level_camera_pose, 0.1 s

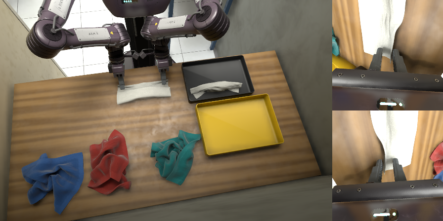R -176 989 470, 8 82 -56, 13 -57 -81, 22. L 20 988 499, 9 82 -56, -13 57 81, 22. Base. Camera 1012, 3 94 33, 100 -3 0
R456747367508582444513443419022 L505747375509582444487557581022 B500500500

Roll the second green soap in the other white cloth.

R456747368508582444513443419022 L505747376
